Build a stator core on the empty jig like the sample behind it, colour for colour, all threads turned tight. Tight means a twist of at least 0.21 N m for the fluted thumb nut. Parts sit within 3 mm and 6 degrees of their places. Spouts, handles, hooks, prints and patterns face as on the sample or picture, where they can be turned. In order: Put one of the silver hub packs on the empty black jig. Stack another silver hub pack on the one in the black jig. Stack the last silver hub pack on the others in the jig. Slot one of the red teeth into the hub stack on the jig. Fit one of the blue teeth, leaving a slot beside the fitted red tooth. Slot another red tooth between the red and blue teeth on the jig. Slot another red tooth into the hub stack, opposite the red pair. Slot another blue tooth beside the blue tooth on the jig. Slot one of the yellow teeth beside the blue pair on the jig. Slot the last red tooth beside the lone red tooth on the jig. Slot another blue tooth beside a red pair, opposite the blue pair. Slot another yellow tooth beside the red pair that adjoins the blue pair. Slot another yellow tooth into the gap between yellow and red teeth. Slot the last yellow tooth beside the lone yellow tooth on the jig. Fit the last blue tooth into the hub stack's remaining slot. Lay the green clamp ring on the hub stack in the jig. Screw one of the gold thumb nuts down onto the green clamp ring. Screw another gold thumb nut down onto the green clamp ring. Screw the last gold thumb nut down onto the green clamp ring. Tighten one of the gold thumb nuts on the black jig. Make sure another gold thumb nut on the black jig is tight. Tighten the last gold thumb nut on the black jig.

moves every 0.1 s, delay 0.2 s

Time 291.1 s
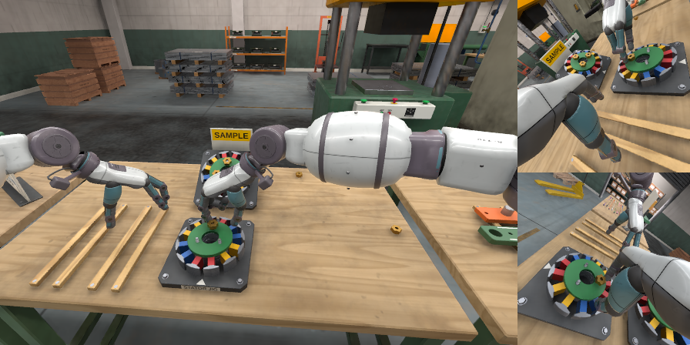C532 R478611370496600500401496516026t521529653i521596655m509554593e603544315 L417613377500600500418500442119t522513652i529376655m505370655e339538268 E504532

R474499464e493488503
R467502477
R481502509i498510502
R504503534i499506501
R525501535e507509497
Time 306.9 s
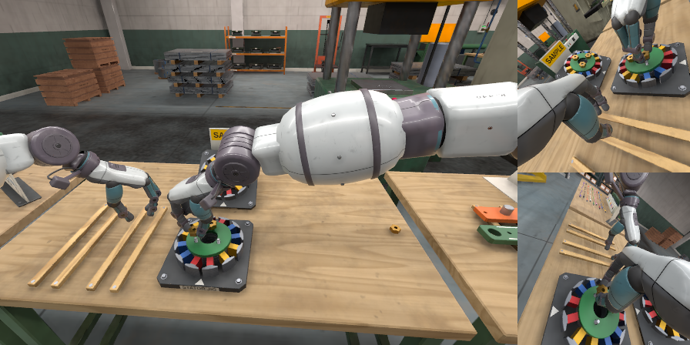C532 R460606355495600502411495544008t523538653i525578655m509556579e595524317 L417612377500600500418500442031t522468653i534417655m509416654e339539268 E504532

hold
hold
hold
hold
R501501499501500499500
R501502498502500497500
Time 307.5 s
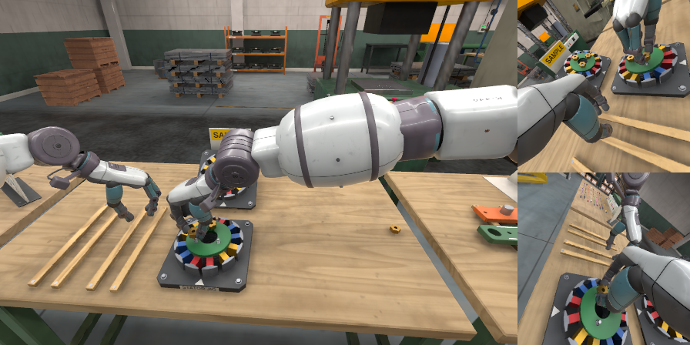C532 R460607355495600502411495544008t523538653i525578655m509556579e594525317 L417612377500600500418500442031t522468653i534417655m509416654e339539268 E504532

R500502497503500496500
R500502498503500496500
R500503499
R500505499501501499500
R500505499501506500500t507535485e497500501
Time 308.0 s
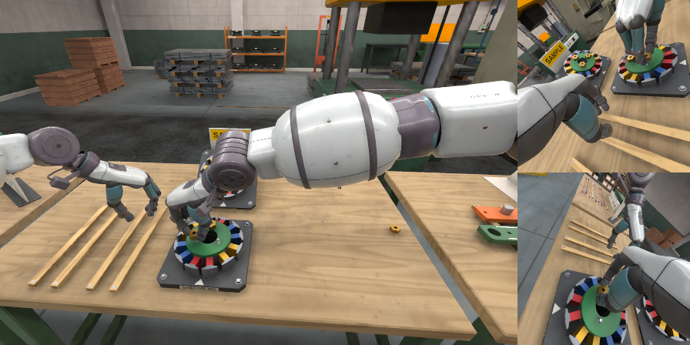C532 R461608355500600506410497544008t523538653i525578655m509556579e592523317 L417612377500600500418500442031t522468653i534417655m509416654e339539269 E504532

R500504500500512500500e497498501
R500503499500519500500e494499502
R499502499500525500500
R499501499500529500500
R499499499500529500500e483503506
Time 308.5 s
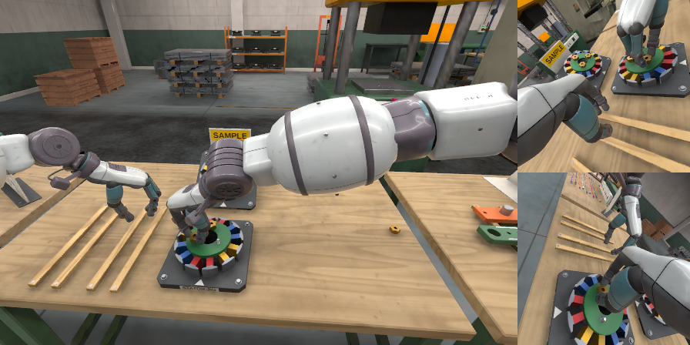C532 R461610355501600506418497557007t524539653i525579655m509556579e591523318 L417613377500600500418500442031t522468653i534417655m509416654e339539269 E504532

R499499499501524499500
R499499498501517499500
R499496498500509499500
R499494499
R499493499
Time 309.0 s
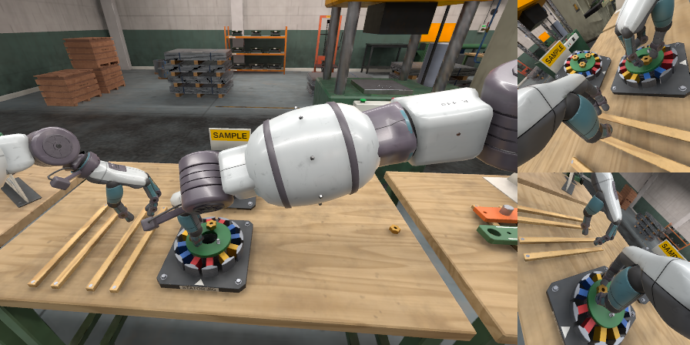C532 R461610355503600506449497586008t524539653i525579655m509556579e584525320 L417613377500600500418500442031t522468653i534417655m509416654e339539269 E504532

hold
hold
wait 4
R499497498t503518495i502481494
R499499498t500499500i500499500
Ri500501500
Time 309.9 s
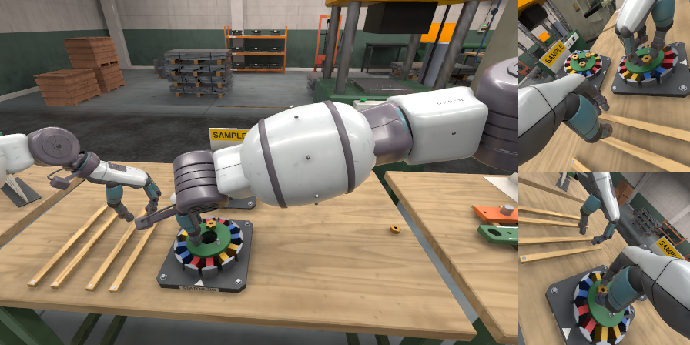C532 R461610354504600505452498587008t524539653i525579655m509556579e583525320 L417613377500600500418500442031t522468653i534417655m509416654e339539268 E504532

R500499499
Rt501500500i500500499e499498500
R500501498500499501500t500499500
R496502489499494504500t500495500i500503500m500500501
R498504481497488506500t499491500i498508500m500499506e518509496
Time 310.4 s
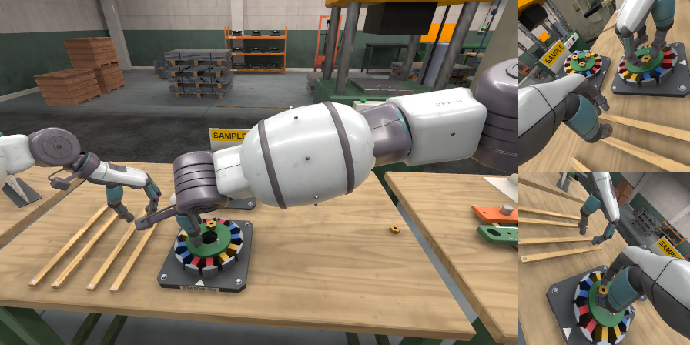C532 R460610355504600505452498587011t524537653i525582655m509556579e583525321 L417613377500600500418500442031t522468653i534417655m509416654e339539269 E504532

R517503489497490505500t498493500i497507499m500498509e534504490
R538501501i498503499m500498509e543501485
R539500502m499500507e537498485
R524501492i499484499m499501505
R489500485i501484499
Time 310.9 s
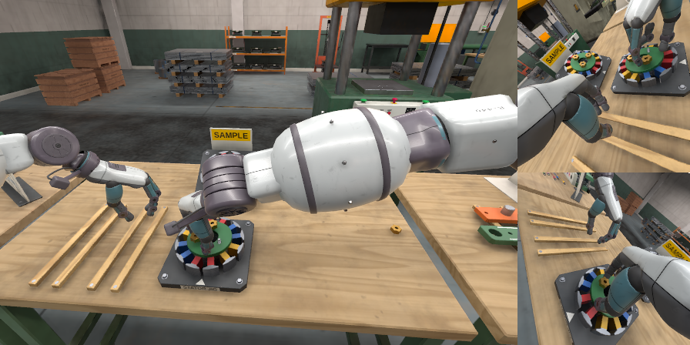C532 R468610351498600503442496581028t522529653i522602655m509553588e595526317 L417612377500600500419500442031t522468653i534417655m509416654e339539268 E504532

R461500486i501490499e466501514
R457501495i500499500m500500501
R474503507500499499500i498511503
R512503515i498511502
R540500513i499505501e535498487
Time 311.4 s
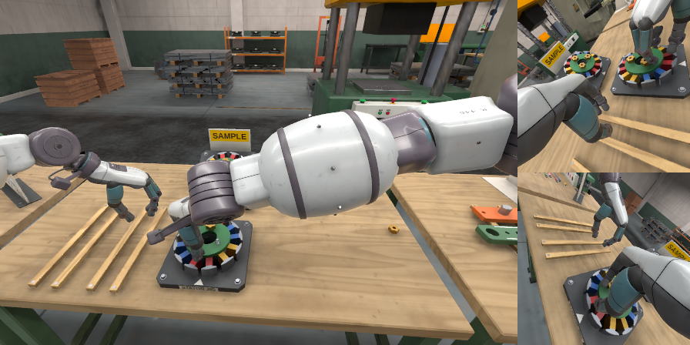C532 R460611347497600503442496581018t522528653i523580653m508554592e590527319 L417613377500600500418500442031t522468653i534417655m509416654e339539269 E504532

R542499503
R526501493i499486499
R488499484i502485498
R460500486i501493499e465501514
R458500496i500502500e462499514
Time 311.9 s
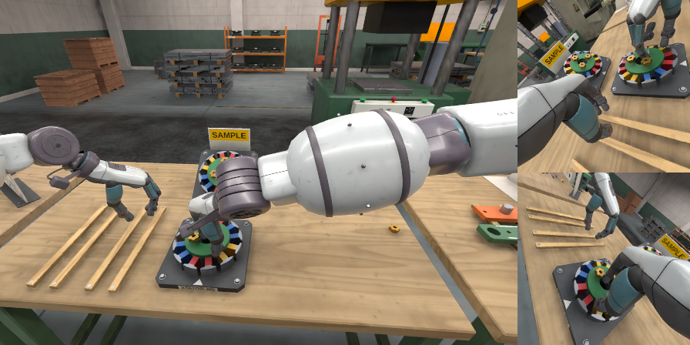C532 R470611349497600503442496581022t522528653i522588655m508554593e598527315 L417612377500600500418500442031t522468653i534417655m509416654e338539268 E504532

R476503508i498513503e478498508
R513502515i498512502e511499496 Le500498500
R540499513i499504500e534499487
R541498503i500499500e535499486
R525501492i500485499
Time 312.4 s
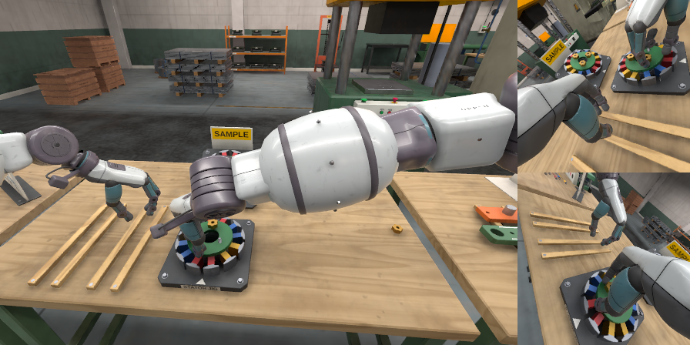C532 R463610349498600503441497581025t522529653i523595656m508554593e591527318 L417612377501600500418500442031t522468653i534417655m509416654e340539268 E504532

R487499484i501486499
R460501486i500494499e465501514
R458501496i500502500
R476503509i498513502
R513502516i498511502
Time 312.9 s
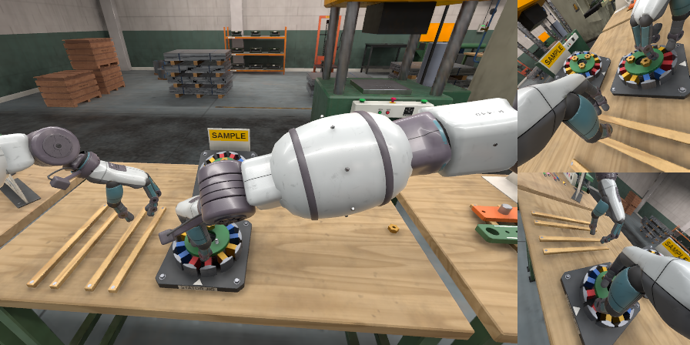C532 R462611346497600503442496581016t522528653i524576653m508554593e593528318 L417612377500600500418500442031t522468653i534417655m509416654e338538269 E504532

R540500513i500503500e534497487
R541499502i500499500
R524501491i500486499
R487500484i501487499
R460500487e465501514
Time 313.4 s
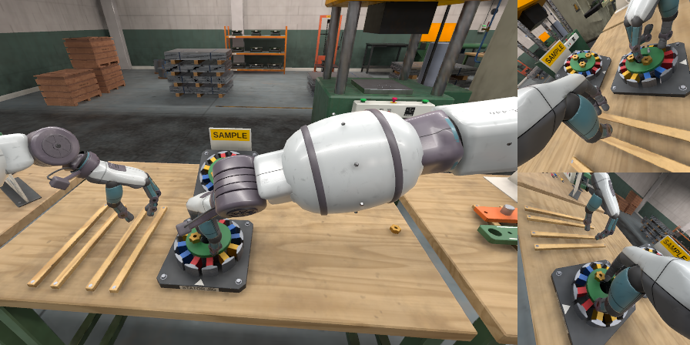C532 R470611350497600503442496581025t522528653i522594655m508554593e597527316 L417612377500600500418500442031t522468653i534417655m509416654e338538268 E504532

R458500495i500502500e462501514
R476503508i498514503e477501508
R512503515i498512502e512500496
R539500513i499504500e535498487
R542499503e535497486
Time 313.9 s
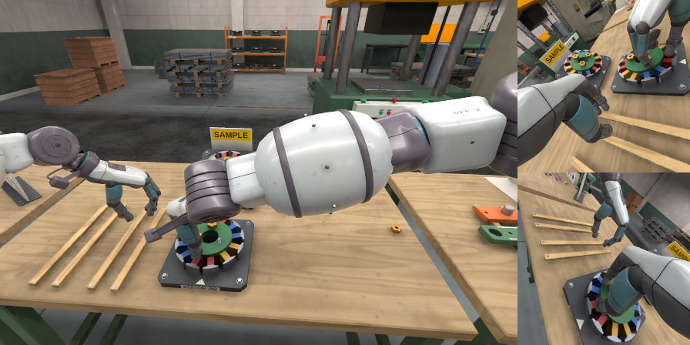C532 R460611348498600503442497581021t522529653i523586655m508554593e590527319 L417612377500600500419500442031t522468653i534417655m509416654e340538268 E504532

R525502492i499486499
R488500484i502486499
R460499487e464502514
R456500498i500501500e461499515
R472503512i498514503
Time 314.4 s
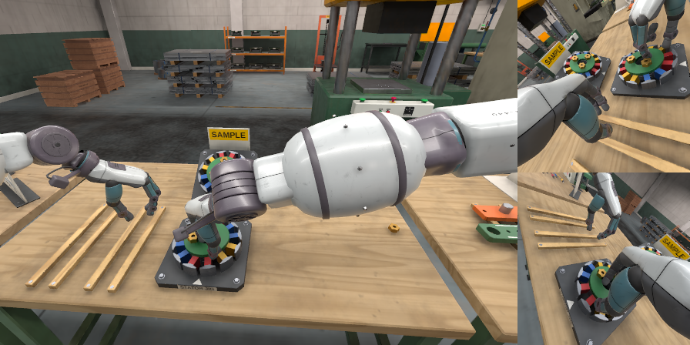C532 R467611348497600503443496582017t522528653i524577653m508554593e597527316 L417611377500600500418500442031t522468653i534417655m509416654e338538269 E504532

R508503521i498513502
R536499517i499504501e531497488
R544499500
R530501483t497502500
R495503473i501492499
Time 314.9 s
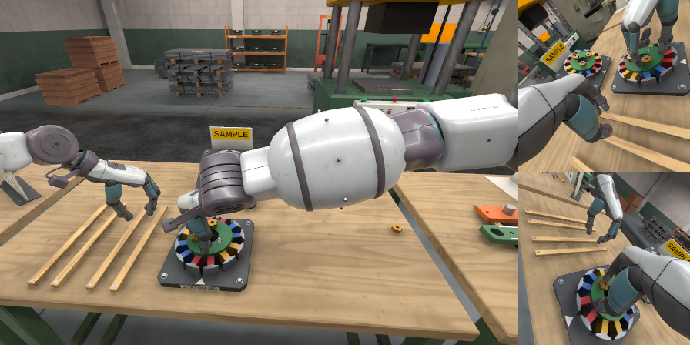C532 R467611352498600503442496581026t523527653i522595655m508554593e593527318 L417612377500600500418500442031t522468653i534417655m509416654e339539268 E504532

R465500480e471501512
R458500499i500499500e460498515
R470501518i499507501
R505502526
R535498520e530498488
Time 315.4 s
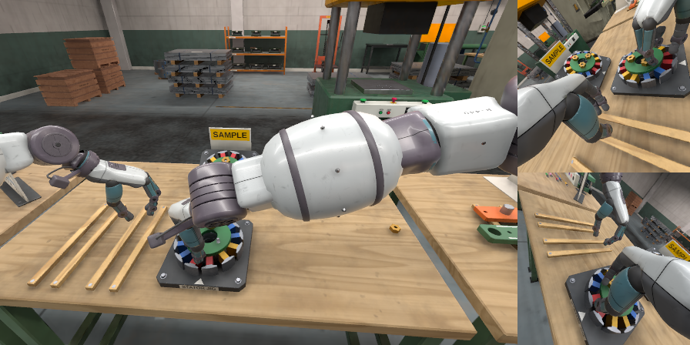C532 R460610346498600503442496581020t521528653i523585655m508554593e591527319 L417611377500600500418500442031t522468653i534417655m509416654e339537269 E504532

R543500500e538498485 Le500496500
R530501483e528498489
R495504472i501493500e499504501
R467497479i500496500e471500511
R466489489500500499500i500499500e471492511
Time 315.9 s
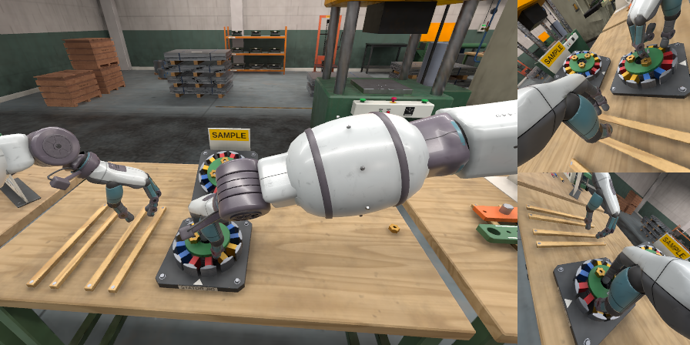C532 R471611348497600503442496581022t521528653i522589655m508554593e598527315 L417612377500600500418500442031t522468653i534417655m509416654e338538269 E504532

R483484503500502500500i499506501e485490504
R499485517500505500500e495492500
R505492523500507501500e497499501
R503499517501505501500e496501501
R500500508501503500500e499501501
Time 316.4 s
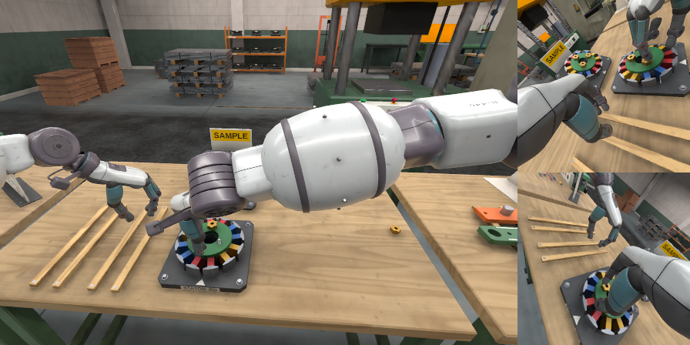C532 R462607348498600503446496584021t521529653i522587655m508554593e591525318 L417613377500600500418500442031t522468653i534417655m509416654e339539269 E504532

Re499501501
hold
hold
R501500500
hold
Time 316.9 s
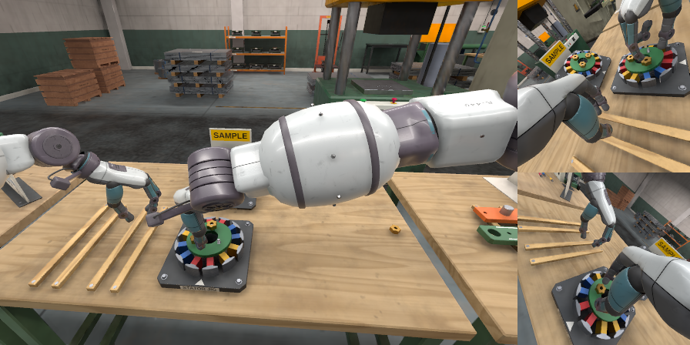C532 R463607351498600504449496586021t521529653i522587655m508554593e590526319 L417613377500600500418500442031t522468653i534417655m509416654e339539269 E504532

hold
hold
R505495501500499500500
R514491503500498500500
R533491507500495501500e534494485
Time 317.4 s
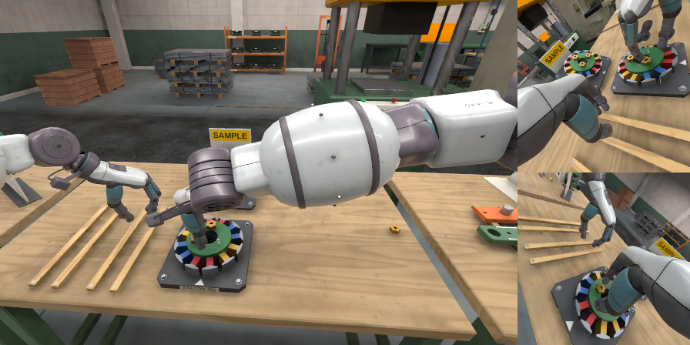C532 R463607351498600504449495586021t521529653i522587655m508554593e590526318 L417613377500600500418500442031t522468653i534417655m509416654e339539269 E504532

R551496509500492500500e551494476 Le500500499
R564499512500490500500e560496469
R567502512499490500500e562501465
R567501513499490501500e558501462
R566505512499490500500e552501462
